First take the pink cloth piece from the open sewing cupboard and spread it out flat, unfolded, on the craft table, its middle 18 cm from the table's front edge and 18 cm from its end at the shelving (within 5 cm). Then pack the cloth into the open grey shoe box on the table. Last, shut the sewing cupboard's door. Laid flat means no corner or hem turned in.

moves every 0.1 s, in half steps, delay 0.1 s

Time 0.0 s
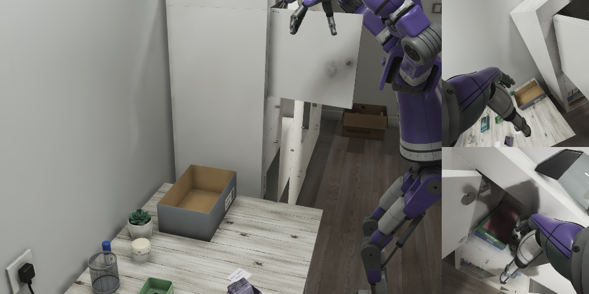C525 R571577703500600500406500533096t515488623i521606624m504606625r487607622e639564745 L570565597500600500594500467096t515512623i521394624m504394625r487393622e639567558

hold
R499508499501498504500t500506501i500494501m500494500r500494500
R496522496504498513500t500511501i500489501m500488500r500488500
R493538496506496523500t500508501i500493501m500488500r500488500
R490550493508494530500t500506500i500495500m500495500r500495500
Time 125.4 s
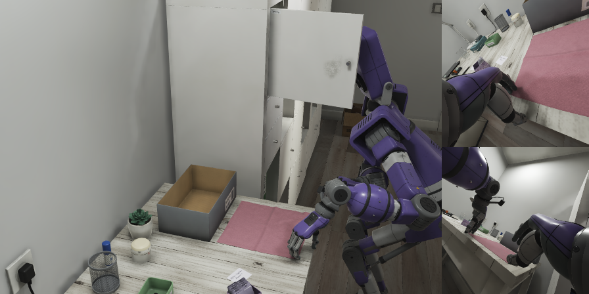C525 R600722603426556463446417484032t515523624i521570625m504570625r487571621e666744693 L565731545504600502592496539060t515491625i521416625m504415625r488415622e658702554

hold
L500502500
L499504501
L500506500
L500506500
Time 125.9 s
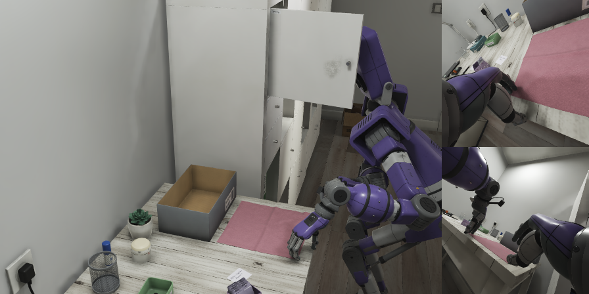C525 R600722603426556463446417484032t515523624i521570625m504570625r487571621e666744693 L565731545504600501592496539060t515491625i521416625m504415625r488415622e658702554

L500506500
L500506500
L500508500
L501512501m500500501
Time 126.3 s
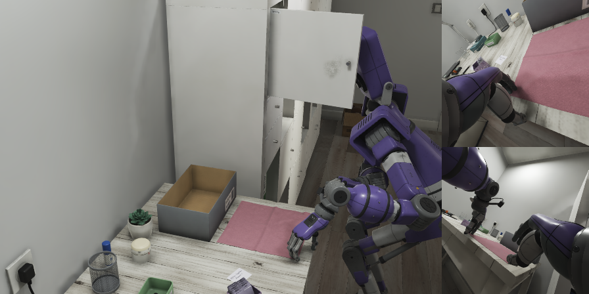C525 R600722603426556463446417485032t515523624i521570625m504570625r487571621e666744693 L565732545503600501592497539060t515491625i521416625m504416625r488415622e658703554

L500500500
hold
hold
hold
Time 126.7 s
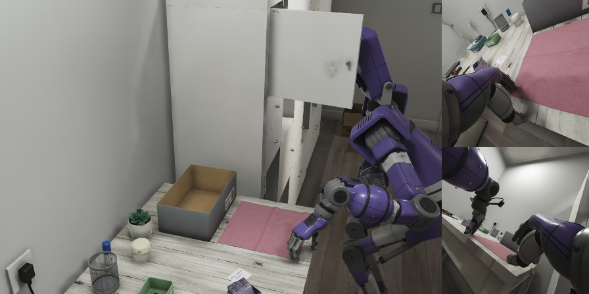C525 R600722603426556463446417484032t515523624i521570625m504570625r487571621e666744693 L565732545503600501592497539060t515491625i521416625m504416625r488415622e658703554

Lm500499500
hold
L501496501t500505500i500495500m500494500r500495500
L501484501501500499500t500510500i500490500m500487500r500490500
L500470500
L499458501501502499500m500495500
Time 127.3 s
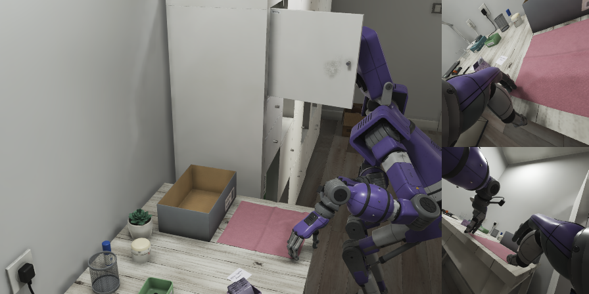C525 R600722603426556463446417484032t515523624i521570625m504570625r487571621e666744693 L565730546504600502592496539075t515497625i521409625m504407625r488408622e658702554

L489454514500508500500
L470454546499520501500m500502500
L453460572499530504500
L445464583499536504500
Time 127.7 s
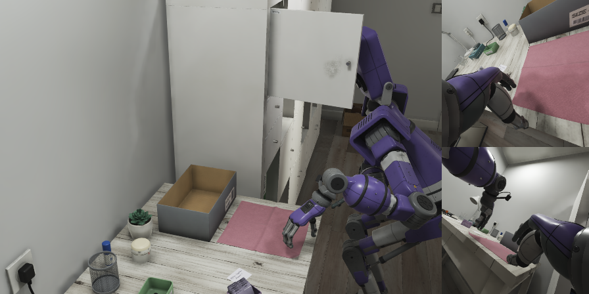C525 R600722603426556463446417484032t515523624i521570625m504570625r487571621e666744693 L561721551503600501595496530080t515501625i521406625m504405625r488406622e653699552

L444474582500534506500
L445490577500528506500
L448504572500522503500
L448508569501522501500
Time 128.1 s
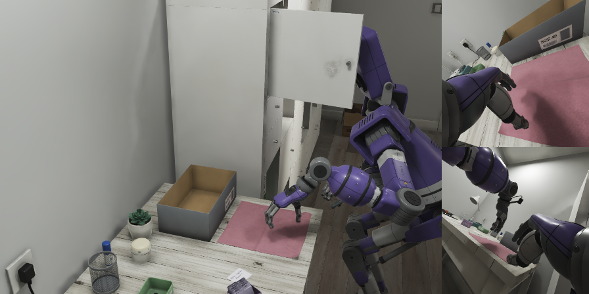C525 R600722603426556463446417485032t515523624i521570625m504570625r487571621e666744693 L550717568500600500600500508080t515501625i521406625m504406625r488406622e643694550

L449508565501520501500
L454506559501518501500
L467504546500514503500
L483504523
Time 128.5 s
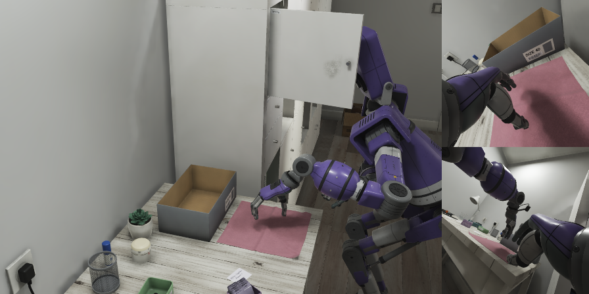C525 R600722603426556463446417485032t515523624i521570625m504570625r487571621e666744693 L540718581500600500600500494080t515501625i521406625m504406625r488406622e632687549

L494502506501502501500
hold
hold
L500520500e508498497
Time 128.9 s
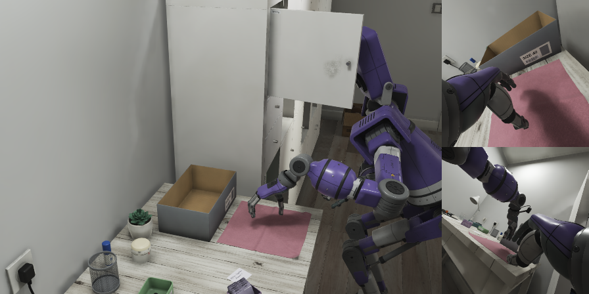C525 R600722603426556463446417485032t515523624i521570625m504570625r487571621e666744693 L538719583500600500600500493080t515501625i521406625m504406625r488406622e629686549

L500540500500500503500
L499550499
L500546500
L500538500
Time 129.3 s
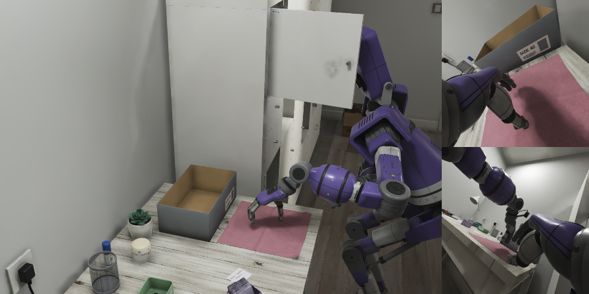C525 R600722603426556463446417484032t515523624i521570625m504570625r487571621e666744693 L538726582499600500600501492080t515501625i521406625m504406625r488406622e631686549

L500528500
hold
L500504500
hold
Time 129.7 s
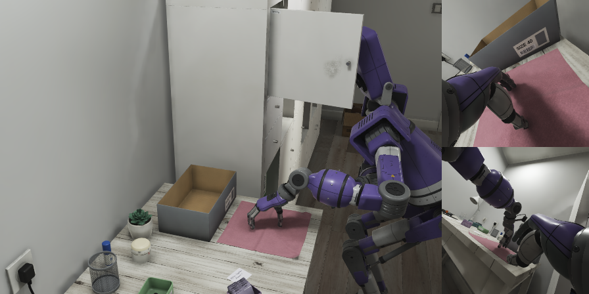C525 R600722603426556463446417484032t515523624i521570625m504570625r487571621e666744693 L538731582498600500600502493080t515501625i521406625m504406625r488406622e631687549

hold
L500502500
L500504500
L500506500
L500508500
L500508500
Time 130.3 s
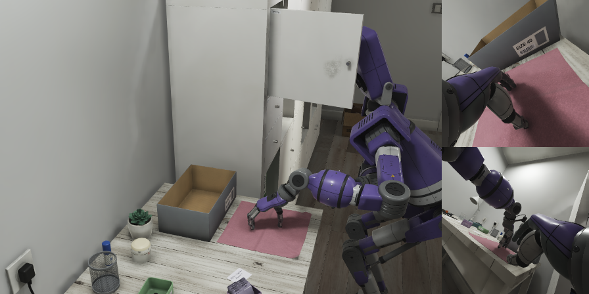C525 R600722603426556463446417484032t515523624i521570625m504570625r487571621e666744693 L538731583498600500600502493080t515501625i521406625m504406625r488406622e632687549

L500508500
L500508500
L500500500
hold
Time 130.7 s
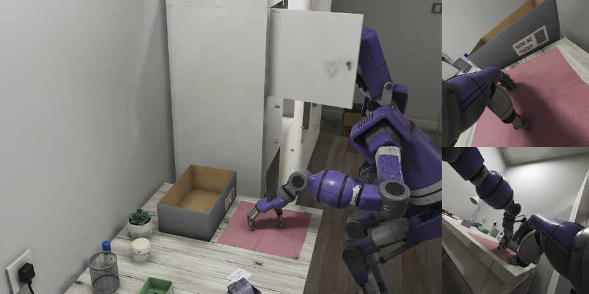C525 R600722603426556463446417485032t515523624i521570625m504570625r487571621e666744693 L538732583498600500600502493081t515501624i521406625m504406625r488406622e631687549

hold
hold
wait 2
Lt500496500i500506500m500505500r500504500
L500502500
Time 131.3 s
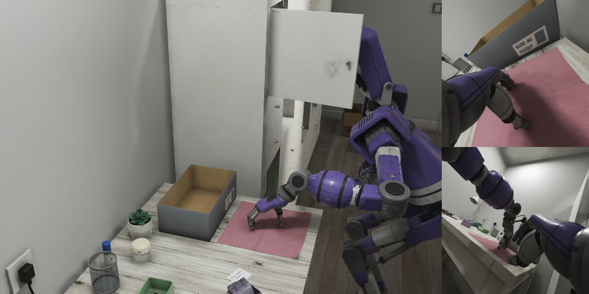C525 R600722603426556463446417484032t515523624i521570625m504570625r487571621e666744693 L538732583499600500600501493080t515501625i521406625m504406625r488406622e631687549

L500504500t500496500i500506500m500505500r500505500
L500506500t500495500i500506500m500505500r500505500
Li500506500m500505500r500505500
Li500506500m500505500r500505500
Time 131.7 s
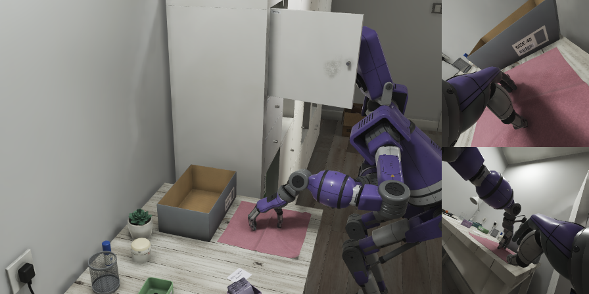C525 R600722603426556463446417485032t515523624i521570625m504570625r487571621e666744693 L538732583498600500600502492070t514498624i521415625m504412625r488412622e631687549

Lt501494500i500505500m500505500r500505500
Li500505500m500505500r500505500
Lt501494500i500505500m500505500r500505500
Lt500494500i500505500m500505500r500505500
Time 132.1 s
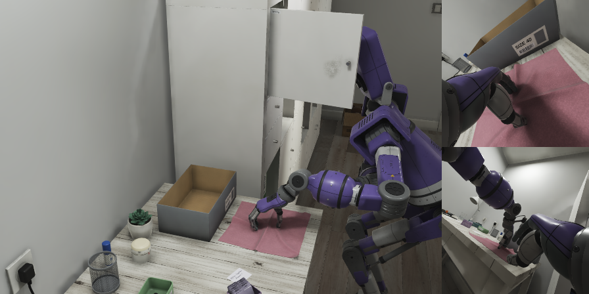C525 R600722603426556463446417485032t515523624i521570625m504570625r487571621e666744693 L538732583499600500600501492061t515495624i521421625m504418625r488418622e631687549

Lt500493500i500505500m500505500r500505500
Li500505500m500505500r500505500
Lt500493500i500504500m500505500r500505500
Lt501493500i500504500m500505500r500505500
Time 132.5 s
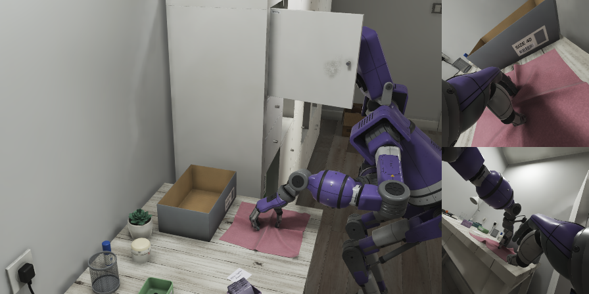C525 R600722603426556463446417485032t515523624i521570625m504570625r487571621e666744693 L538732583499600500600501492051t514491624i521427625m504423625r488424622e631687549

Li500504500m500505500r500505500
Lt501494500i500504500m500505500r500505500
Lt500494500i500504500m500505500r500505500
Lt500494500i500504500m500505500r500505500
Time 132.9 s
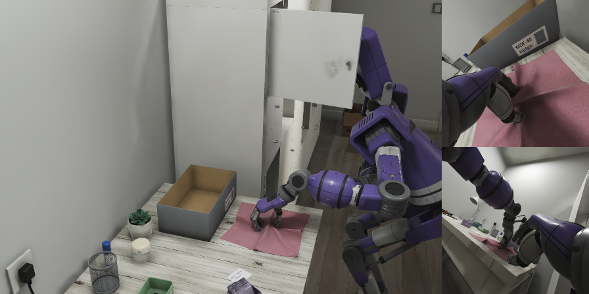C525 R600722603426556463446417485032t515523624i521570625m504570625r487571621e666744693 L538732583499600500600501492041t515487624i521431625m504429625r488431622e631687549

Lt500494500i500504500m500505500r500505500
Lt500494500i500504500m500505500r500505500
Lt501494500i500505500m500505500r500505500
Lt501494500i500505500m500505500r500505500
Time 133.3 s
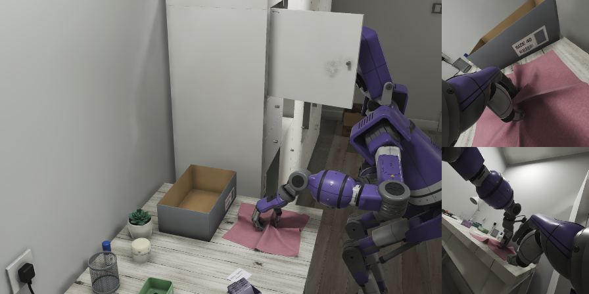C525 R600722603426556463446417485032t515523624i521570625m504570625r487571621e666744693 L538732583499600500600501492032t514483624i521436625m504435625r488437622e631687549

Lt501494500i500505500m500505500r500505500
Lt500494500i500505500m500505500r500505500
Lt500494500i500505500m500505500r500505500
Lt500494500i500505500m500505500r500506500
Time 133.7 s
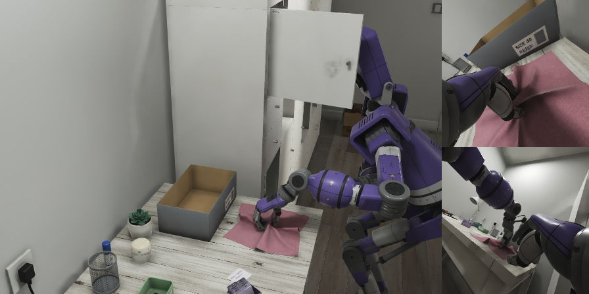C525 R600722603426556463446417485032t515523624i521570625m504570625r487571621e666744693 L538732583499600500600502492022t515478624i521442625m504441625r488443622e631687549

Lt500493500i500505500m500505500r500506500
Lt500493500i500505500m500505500r500506500
L499506499t501492500i500505500m500505500r500505500
Lt501492500i500506499m500505500
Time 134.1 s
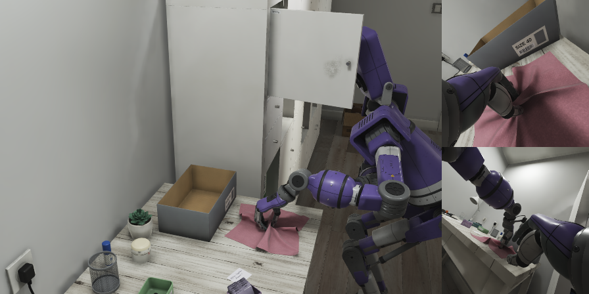C525 R600722603426556463446417485032t515523624i521570625m504570625r487571621e666744693 L538732583499600500600501492011t514473625i521448626m504447626r488450622e631687549

Lt501492500m500506500
Lt500492500
Lt500491500
L501506499t500490499
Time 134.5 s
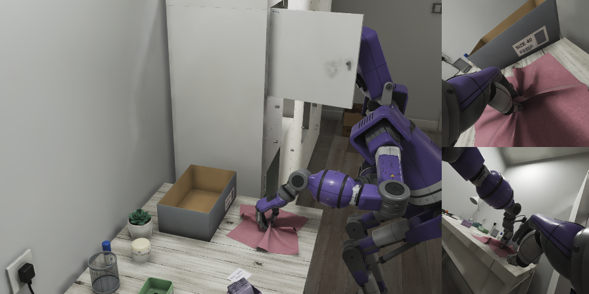C525 R600722603426556463446417485032t515523624i521570625m504570625r487571621e666744693 L538732583499600500600502492000t515468626i521452625m504453626r488453622e631687549

Lt501490497i500502499
L499506499t502476491i499511495m501506496
Lt504464483i498519491m501510494
Lt505459479i497522489m501511493
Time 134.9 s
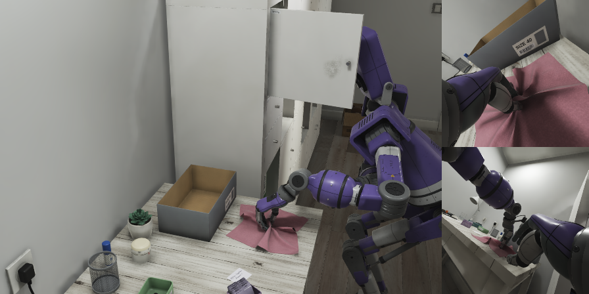C525 R600722603426556463446417484032t515523624i521570625m504570625r487571621e666744693 L538732583499600500600501493000t515465625i521451625m504453626r488453622e631687549

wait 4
L500506500
hold
hold
L497488500
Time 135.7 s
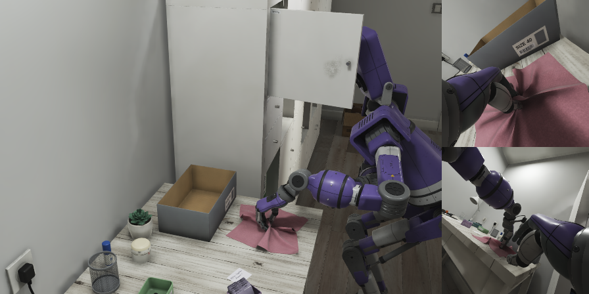C525 R600722603426556463446417485032t515523624i521570625m504570625r487571621e666744693 L538732583498600500600502493000t515464625i521452625m505453625r488453622e631687549

L497470500
L494440503
L490418504499502501500
L486400506499502504500
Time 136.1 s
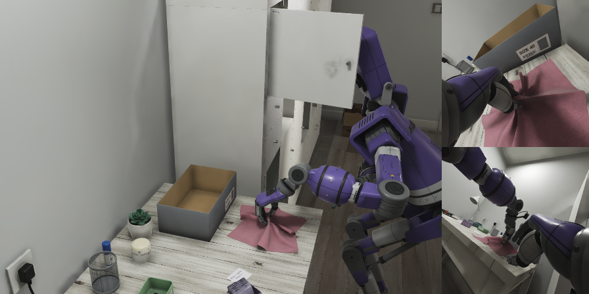C525 R600722603426556463446417484032t515523624i521570625m504570625r487571621e666744693 L537724583498600501600502492000t515464625i521452625m505453625r488453622e630686549

L483394509500500511500
L482390510500500520500
L478388512502500527500
L476390513502500530500
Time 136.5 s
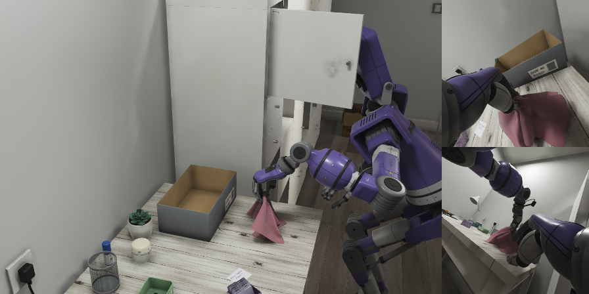C525 R600722603426556463446417484032t515523624i521570625m504570625r487571621e666744693 L533702585488599500599512492000t515464625i521452625m505453625r488453622e626683549

L475390515502500530500
L475392515502500530500
L472392515503500531500
L462400519502496530500
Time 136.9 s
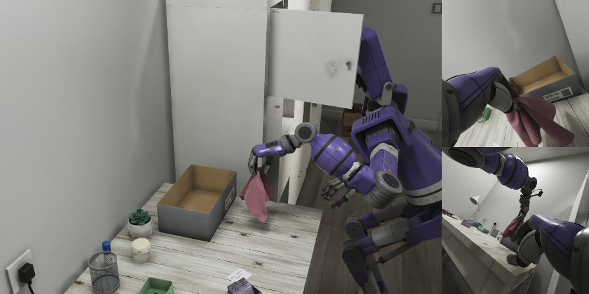C525 R600722603426556463446417485032t515523624i521570625m504570625r487571621e666744693 L527679588468595502594533492000t515464625i521452625m505453625r488453622e622679550

L447408527501494528500
L431418534501492528500
L429432534502490524500
L440448528500490520500
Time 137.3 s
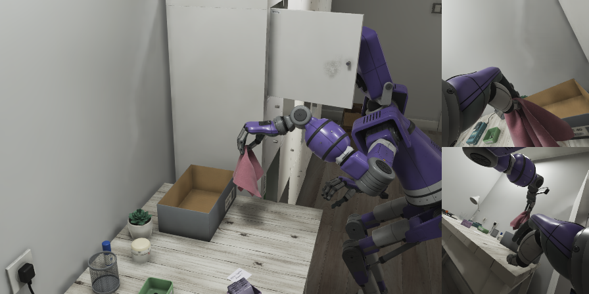C525 R600722603426556463446417485032t515523624i521570625m504570625r487571621e666744693 L515660593450586501586550497000t515464625i521452625m505453626r488453622e616668552

L458466521500494514500
L478484509
hold
hold
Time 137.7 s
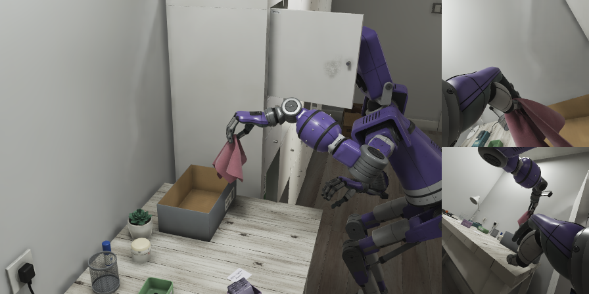C525 R600722603426556463446417485032t515523624i521570625m504570625r487571621e666744693 L507654597443582500582557500000t515464625i521452625m505453626r488453622e610659555

hold
hold
hold
L500500500
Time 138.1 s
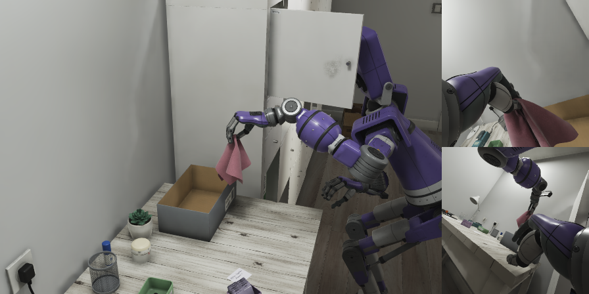C525 R600722603426556463446417485032t515523624i521570625m504570625r487571621e666744693 L507654597443582500582557500000t515464625i521452625m505453626r488453622e610659555

hold
hold
hold
hold
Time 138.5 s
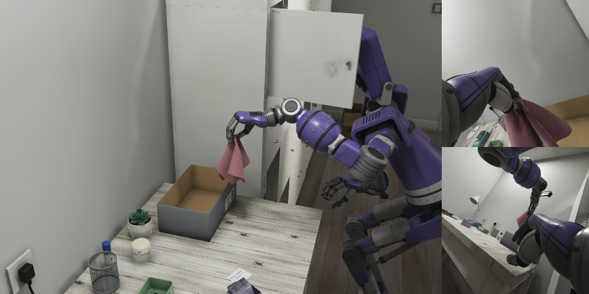C525 R600722603426556463446417484032t515523624i521570625m504570625r487571621e666744693 L507654597443582500582557500000t515464625i521452625m505453626r488453622e610659555

hold
hold
hold
hold
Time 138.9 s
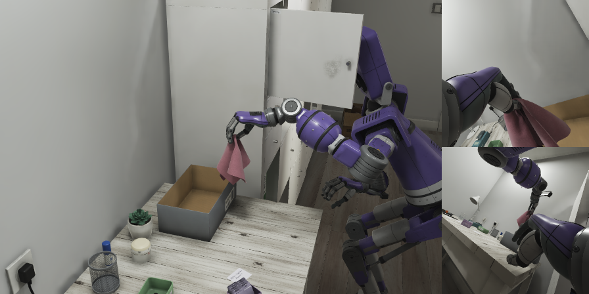C525 R600722603426556463446417484032t515523624i521570625m504570625r487571621e666744693 L507654597443582500582557500000t515464625i521452625m505453626r488453622e610659555

hold
hold
hold
hold
